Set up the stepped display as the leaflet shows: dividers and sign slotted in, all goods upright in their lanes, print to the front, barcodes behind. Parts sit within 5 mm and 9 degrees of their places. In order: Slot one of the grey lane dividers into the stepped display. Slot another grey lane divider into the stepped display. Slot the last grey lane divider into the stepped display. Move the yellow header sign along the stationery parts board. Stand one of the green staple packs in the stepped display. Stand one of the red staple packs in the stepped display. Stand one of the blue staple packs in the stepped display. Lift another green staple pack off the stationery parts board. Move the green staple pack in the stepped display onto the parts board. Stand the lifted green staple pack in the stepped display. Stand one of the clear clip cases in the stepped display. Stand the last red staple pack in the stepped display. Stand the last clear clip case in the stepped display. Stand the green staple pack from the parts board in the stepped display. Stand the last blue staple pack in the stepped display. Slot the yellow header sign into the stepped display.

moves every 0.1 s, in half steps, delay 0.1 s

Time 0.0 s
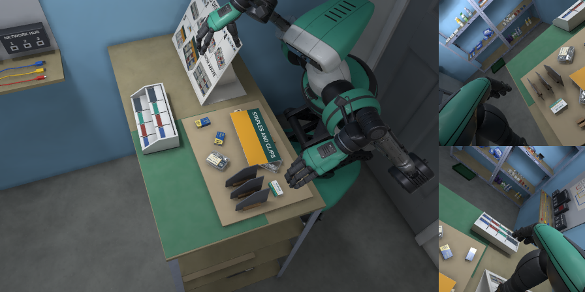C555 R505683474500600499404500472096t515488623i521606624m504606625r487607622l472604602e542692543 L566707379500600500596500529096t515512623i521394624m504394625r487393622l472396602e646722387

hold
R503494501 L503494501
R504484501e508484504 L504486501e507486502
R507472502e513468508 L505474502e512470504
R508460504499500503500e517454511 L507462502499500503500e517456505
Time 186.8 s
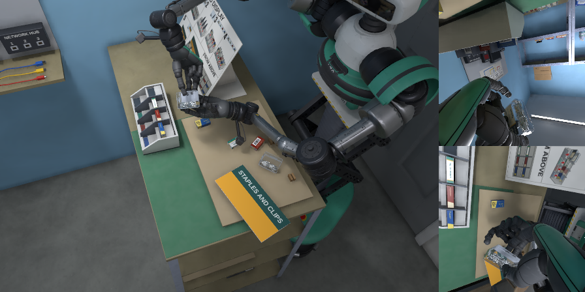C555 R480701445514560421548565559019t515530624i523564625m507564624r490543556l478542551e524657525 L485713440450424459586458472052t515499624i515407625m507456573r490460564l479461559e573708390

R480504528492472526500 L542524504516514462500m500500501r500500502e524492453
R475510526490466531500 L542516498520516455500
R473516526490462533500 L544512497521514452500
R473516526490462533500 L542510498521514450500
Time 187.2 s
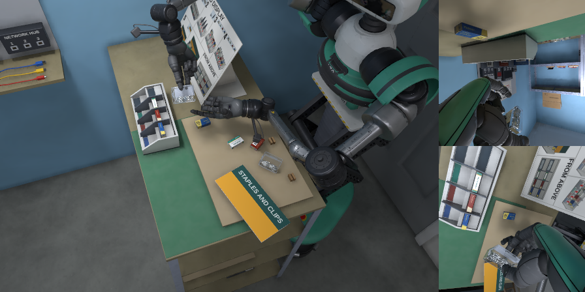C555 R475703452520558421516577561019t515530624i523564625m507564624r490543556l478542551e524656532 L494720440424451458564437456052t515499624i515407625m507456574r490460566l479461559e580706378

R473514526493462534500 L540510499521512450500
R473514525495460534500 L537510497521510450500
R473514525497460533500 L537510496520508448500e516466467
R474514524499462532500 L536508494520506448500e513460470
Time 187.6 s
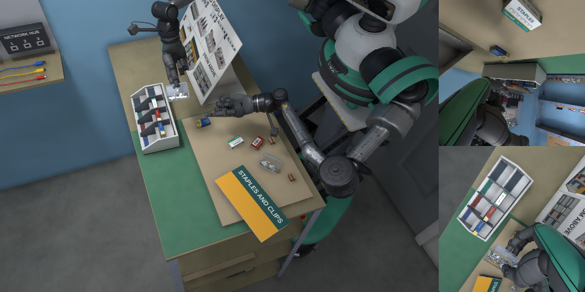C555 R470706457528560425484580558019t515530624i523564625m507564624r490543556l478542551e524657536 L501723440409483461538428443052t515499624i515407625m507456574r490460566l479461559e584703372

R474512524501462534500 L535510496519506447500
R474512524503460533500 L533510497519504447500
R473512526505460532500 L532510495517502445500
R474512524507460532500t502512497m499495499e505500515 L530510496517500445500
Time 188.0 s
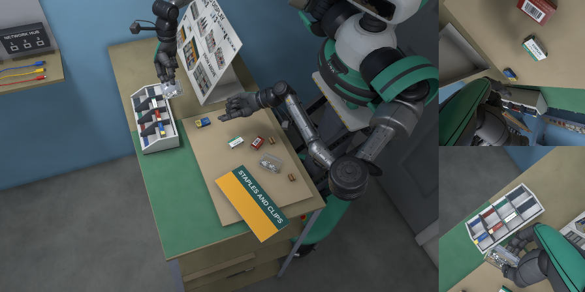C555 R465709462534568435450572548019t515530624i523564625m507564624r490543556l478542551e525659540 L509727440409524466507428431052t515499624i515407625m507456574r490460566l479461559e586695366

R474514524507460532500e505496515 L530510494514500444500
R474512522509460533500 L528510494514498444500
R476510521511462532500 L526508495512496445500
R478514523513462531500 L527514497510496444500
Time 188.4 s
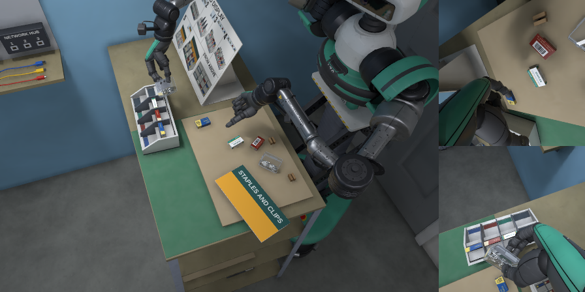C555 R459712468534579450423554533019t515530624i523564625m506564625r490543556l478542551e526658542 L516731439426561471479439424052t515499624i515407625m507456574r490460566l479461559e586690365

R476512523515462531500 L526514495508498444500
R476512523517462530500 L524514496505496443500
R478514521519462529500 L526516495503496444500
R478514521521462529500 L527516497503496444500
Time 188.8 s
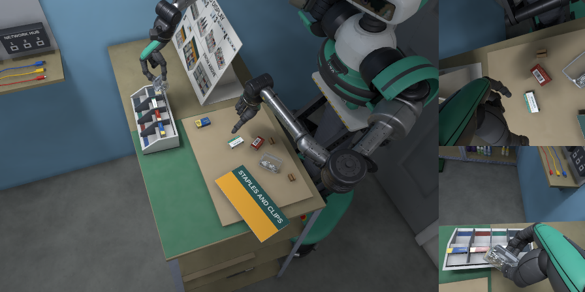C555 R454716474528591469406533513019t515530624i523564625m506564625r490543556l478542551e526659545 L523735439457587475458456421052t515499624i515407625m507456574r490460566l479461559e582690368

R478512521523464528500 L527518497501496442500
R478512523523466528500e502494506 L525518498499496443500
R480514522525466527500 L525518500497498444500
R480516522525466527500 L525520500495498444500
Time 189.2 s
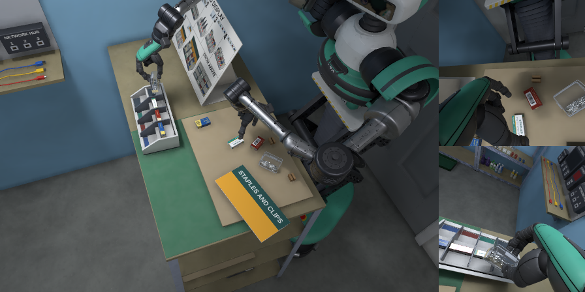C555 R448719479514599490401513490019t515530624i523564625m506564625r490543556l478542551e527660547 L530739439497597476445478419052t515499624i515407625m507456574r490460566l479461559e576692375

R482522521523472522500 L525522500491498446500
R483524519516480516500 L525518498491500450500e472504542
R486524515510490509500 L518516498493500462500e477492531
R491520510504496505500 L512510498496500476500e486496522
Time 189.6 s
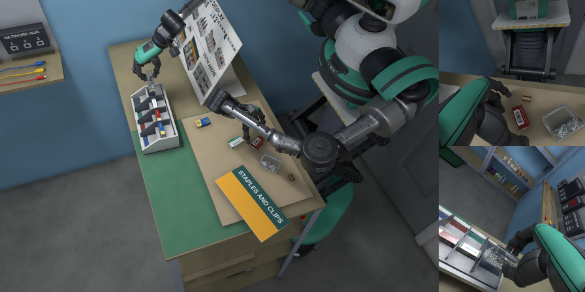C555 R444725484500600507404501472019t515530624i523564625m506564625r490543556l478542551e527661548 L538743438535589471440498420052t515499624i515407625m507456574r490460566l479461559e569694386

R497506503 L506504500498500488500e494500513
hold
hold
R500498500
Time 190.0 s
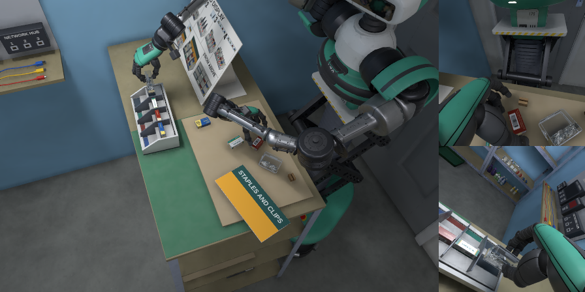C555 R443726485499600507404501472019t515530624i523564625m506564625r490543556l478542551e527662548 L539744438540587470440500420052t515499624i515407625m507456574r490460566l479461559e568694388

R500500500 L500500500t500497500i500504500
R498504501501498497500 L501512502t500495500i500506500
R499508503501498496500 L501524504
R501516502501498496500 L500532506t500496500i500505500m500500499
R500524500 L500532506t500499500i500501500m499500500
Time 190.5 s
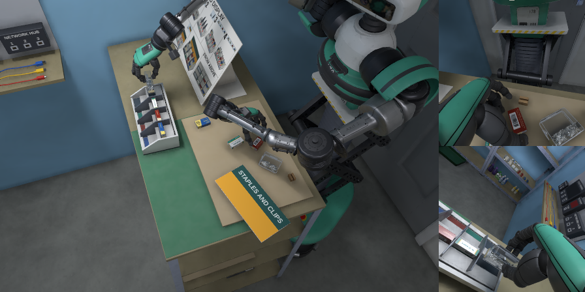C555 R443727485500600507404502471019t515530624i523564625m506564625r490543556l478542551e526662548 L539746439540587470440500420046t515495624i515412625m507456574r490460566l479461559e568695388

R499528498 L499528504i500499500
R501528497e498504494 L500524500
R502528499 L500522500
R502524499 L500520500
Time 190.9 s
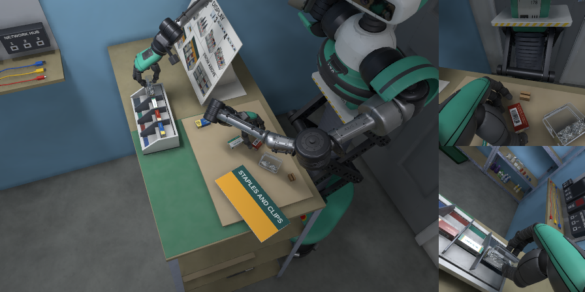C555 R443733485501600508404503471019t515530624i523564625m506564625r490543556l478542551e526664547 L538753439540586470440500420044t515494624i515413625m506456574r490460566l479461559e568698390

R501520502 L500516500
R500512500 L500510500
R500506500
hold
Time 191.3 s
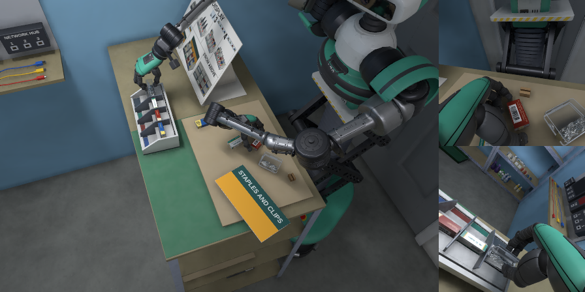C555 R443737485501600508404503471019t515530624i523564625m506564625r490543556l478542551e525666546 L538756440540587470440500420044t515494624i515413625m506456574r490460566l479461559e569700392

hold
Rt501506499i500496499m500497499 L500500500t500496500i500506500
Rt500501500i500499500m500499500
Rt500499500i500501500m500501500 Lt500496500i500506500
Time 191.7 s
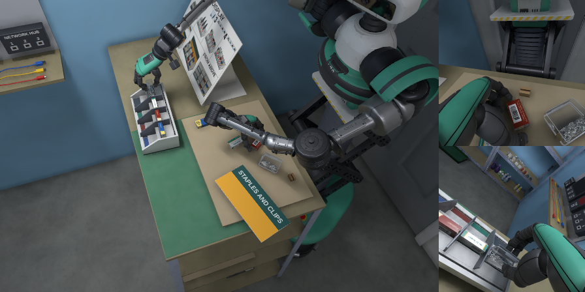C555 R443737485501600508404503471019t515530624i523564625m506564625r490543556l478542551e525666546 L538756440540587470440500420043t515493624i515414625m506456574r490460566l479461559e569700392

Rt500499500i500502500m500502500 Lt500496500i500505500
Rt500498500i500503500m500503500 Lt500496500i500505500
Rt500497500i500503500m500503500 Lt500496500i500505500
Ri500503500 Lt500496500i500505500
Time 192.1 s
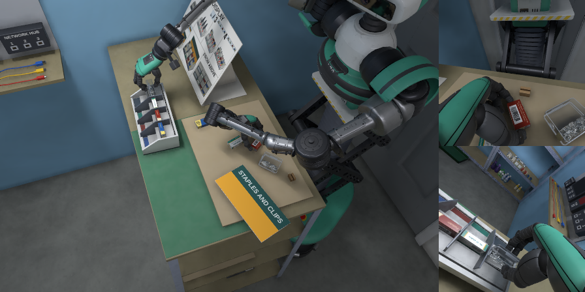C555 R443737485501600508404503471023t515528624i524566625m506566625r490543556l478542551e525666546 L538757440540587470440500420034t515488624i515421625m506456574r490460566l479461559e569700392

Rt500498500m500502500r500499502l500500503 Lt500498500i500502500
Rt500498500r500498506l501498505 Lt500493499i500507499m501500498r500499498l500500499
Rr500498504l500499503 Lt501488499i501511499m501500497r500500497l501500497
Rr500498506l501498504 Lt501488499i501512498m500500497
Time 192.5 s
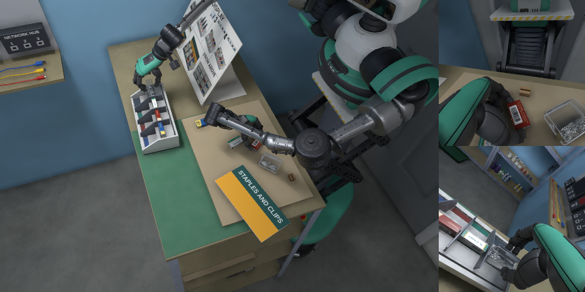C555 R443737485501600508404503471029t515525624i524569625m506569625r490542558l478541554e525666546 L538757440540587470440500420032t515487624i515423625m506456574r490460565l479461559e569700392

Rr500499505l501499504 Lt501486499i501514498m500500497r500500497l501499497
Rl501499503 Lm500500497r500500497
Rr500500502l500500502 Lt501486498m500500497r500500497l500500498
Rl500500501 Li502514498m500500497r500500497l500500498
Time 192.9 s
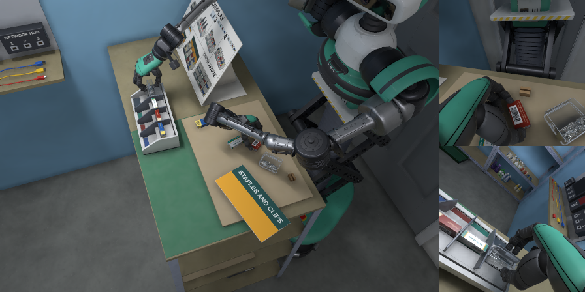C555 R443737485501600508404503471030t515524624i524569625m506569625r490540565l479539559e525666546 L538757440540587470440500420031t515486625i515424625m506456570r490460561l479460555e569700392

R500494500r500500501 L500488500
R500484500 L500468500m500500497r500499497l500499498
R503470501499500498500 L496442501499496504500
R503458501 L489418504499488509500m500500497r499499498l500499498e499460473
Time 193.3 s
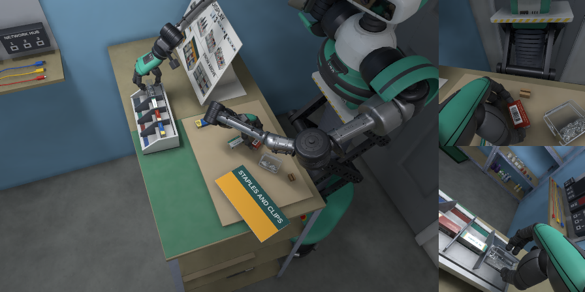C555 R443736485501600508404503471030t515524624i524569625m506569625r490540566l478539560e525665546 L538754439540587470440500420030t515486624i515424625m506456566r491460558l479460553e569699391

R504452499494502500500 L477408508499476515500e503452467
R506450498487506500500 L465410510500464523500e508454463
R508452499480508498500 L457422511499456528500m500499499r500498499l500499499
R512462498473508497500 L455438512500452530500
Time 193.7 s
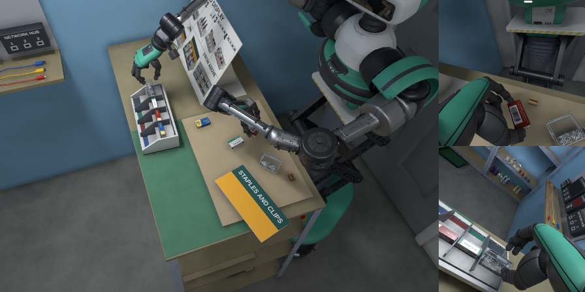C555 R443727484501600503404502472030t515524624i524569625m506569625r490540566l478539560e527662549 L533736441534591476454493411030t515486624i515424625m506456563r490459556l478459551e569690384

R514470497469510496500e517498536 L455454512504452528500
R514474497466512495500e517500536 L455466512506452528500
R514476497466512493500e516504534 L455472512508452529500
R516478497466510493500 L455472512510452528500
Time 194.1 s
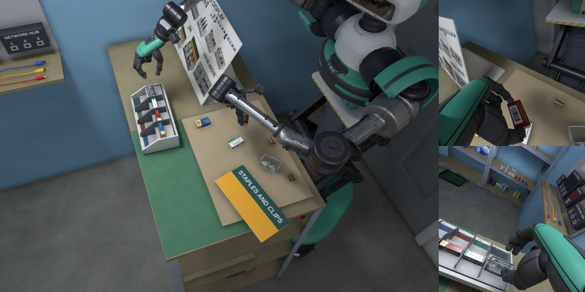C555 R446719483503598481402499479030t515524624i524569625m506569625r490540566l478539560e530662556 L523725444521597486490488401031t515486624i515424625m506455563r490457556l478458550e573685377

R516478497466510493500 L457474511512452528500
R514478497467510490500 L457476511516452526500
R514478497466510489500 L457476511518452526500
R514478497466508489500 L457476511519452525500e525496474
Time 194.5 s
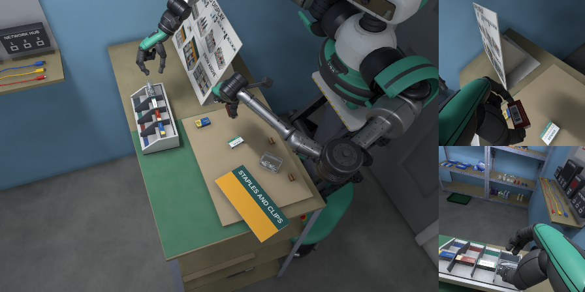C555 R450714481507589455401502488030t515524624i524569625m506569625r490540566l478539560e534665565 L512719447502600501531500405031t515486624i515424625m506455563r490457556l478458550e579684370

R516480497466508489500 L457476511522454526500
R516480497466508487500 L458476513522456526500
R515480495466508487500 L458478513525456527500
R513480495467506484500 L458478513528458526500
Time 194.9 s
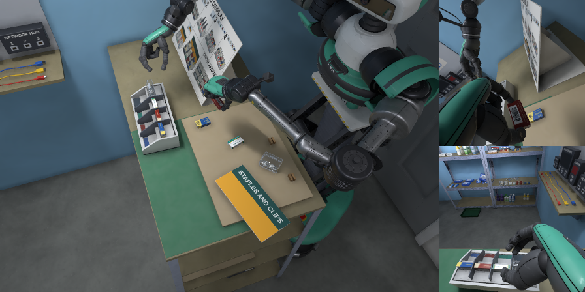C555 R453710480510576436401507493030t515524624i524569625m506569625r490540566l478539560e537668569 L503714450484598512556519420031t515486624i515424625m506455563r490457556l478458550e583683366

R513480495469506483500 L459480515531460527500
R513480495469506483500 L459480515531462527500
R515482495468504482500 L459478517532464529500
R515482495468504482500 L457478517533466528500
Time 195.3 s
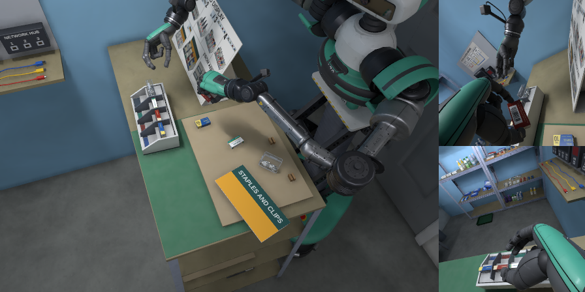C555 R456705478514558420402517495030t515524624i524569625m506569625r490540566l478539560e539671572 L493709453461589524571546446031t515486624i515424625m506455563r490457556l478458550e585688365

R514480493468502482500 L458478519536468530500
R514480493468502482500 L458478519537468532500
R513482495469502479500 L455478518537470533500e505616579
R513482495471500478500e504508505 L455476518537470533500e507614599
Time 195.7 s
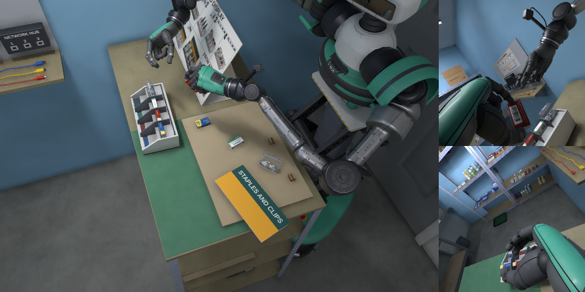C555 R459700476519535408405529492030t515524624i524569625m506569625r490540566l478539560e541674575 L483703456437571533568570479031t515486624i515424625m506455563r490457556l478458550e585708374

R513484493474500480500 L455474518540472535500e514610622
R511484494477500483500 L455472518538476535500
R511490496483498487500 L463476515532480531500
R508492497488498491500 L474486511523484524500e517550619
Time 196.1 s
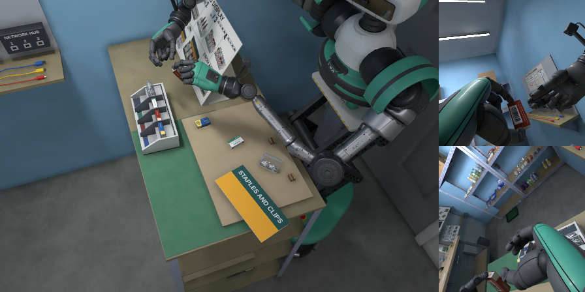C555 R462696474522513403410541485030t515524624i524569625m506569625r490540566l478539560e542676576 L472696459417543535550586512031t515486624i515424625m506455563r490457556l478458550e587729397

R504494499492500494500 L483494506514490514500e511524574
hold
R501498497 L499500498503498501500
hold
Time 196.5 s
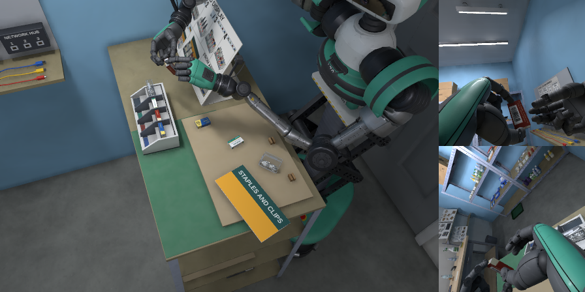C555 R462694474523506403412544482030t515524624i524569625m506569625r490540566l478539560e542677576 L468694460410530533539589525031t515486624i515424625m506455563r490457556l478458550e589735413

hold
hold
R509504488
R517506475502498499500
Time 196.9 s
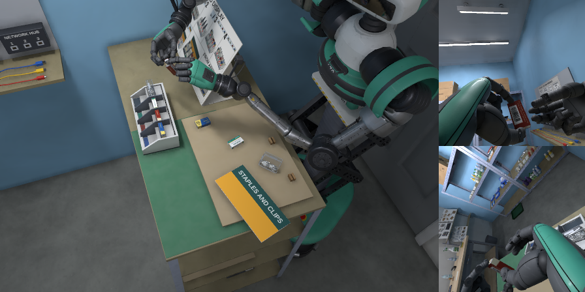C555 R463694474523506403412544482030t515524624i524569625m506569625r490540566l478539560e542677576 L468695460410530532539589526031t515486624i515424625m506455563r490457556l478458550e589735413

R518506468
R515502469
R510500473
R505500479
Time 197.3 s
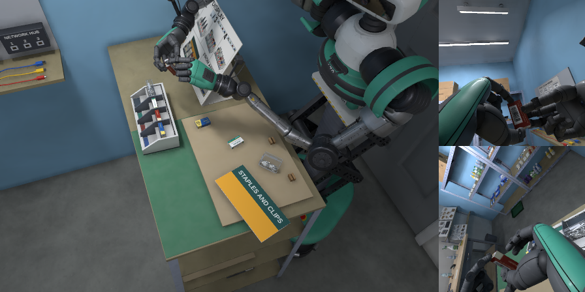C555 R466696468523507403412544482030t515524624i524569625m506569625r490540566l478539560e541677575 L468695460410530532539589526031t515486624i515424625m506455563r490457556l478458550e589735414

R504500486
hold
hold
hold
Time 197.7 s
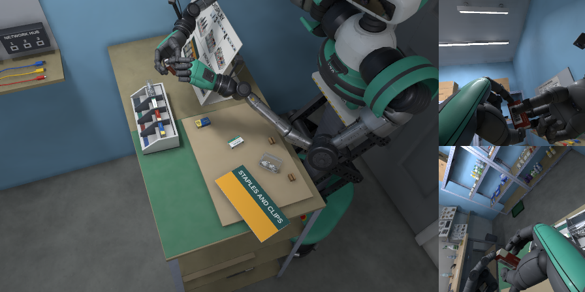C555 R467696465523507403412544482030t515524624i524569625m506569625r490540566l478539560e540677574 L468695460410530532539589526031t515486624i515424625m506455563r490457556l478458550e589735414

Rt500505500i500495500m500495500
hold
Rt500505500i500494500m500495500
Rt500505500i500494500m500495500
Ri500494500m500495500
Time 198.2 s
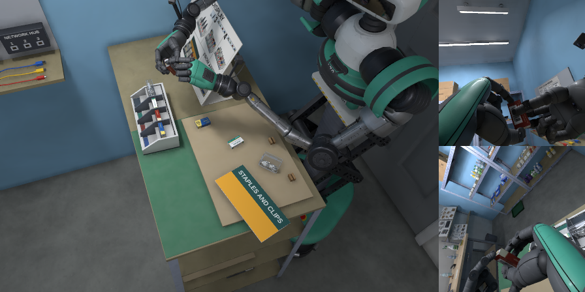C555 R467696465523507403412544482017t515530624i524562626m506563625r490540566l478539560e540677574 L468695460410530532539589526031t515486624i515424625m506455563r490457556l478458550e589735413

Rt500504500i500494500m500495500
Rt500505500i500494500m500495500
Rt500500499i500499500m500495500
Rt500503499i499497499m500499499
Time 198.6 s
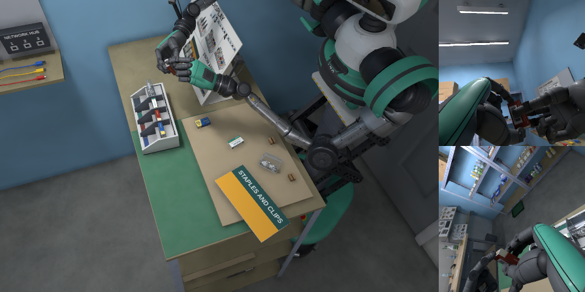C555 R467696465523507403412544482011t515532625i524558626m506558626r490540566l478539560e540677574 L468695460410530532539589526031t515486624i515424625m506455563r490457556l478458550e589735413

Rt501509498i499495498m500498498r500500499l501500499
Rt501514496i499493497m500496497r500500497l501500497
Rt501515495i499492497m500494497
Rr500500497l501500497
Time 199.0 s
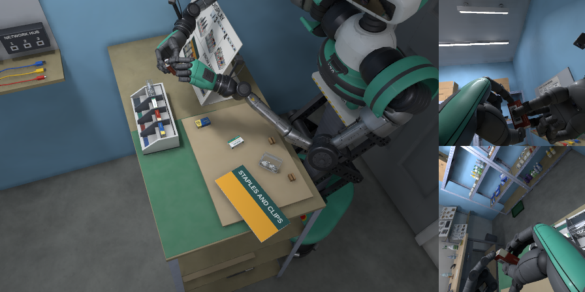C555 R467696465523507403412544482009t515534624i524557626m506558625r490540564l479539558e540677574 L468695460410530532539589526031t515486624i515424625m506455563r490457556l478458550e589735413

Rt501513496r500500497l501500497
hold
Rr500500497l500500498
hold
Rr500501497l500501498 Lt500493499i500507499
Lt500501500i500501500
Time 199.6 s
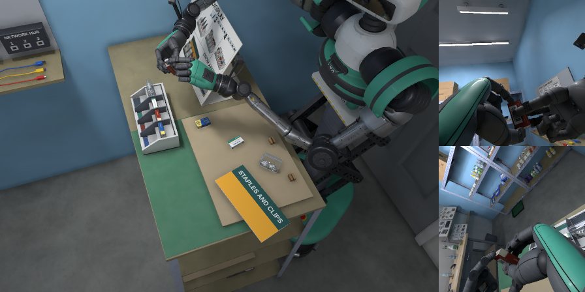C555 R467696465523507403412544482009t515534624i524557626m507558625r490540559l479540553e540677574 L468695460410530532539589526031t515486624i515424625m506455563r490457556l478458550e589735414

Li500499500
Rr500501499l500501499 Lt500501500i500498500
Lt500501500i500498500
Lt500503500i500497500
Rt502514496r500501499l500501499 Lt500507500i500491500m500501504r500501504l500501503
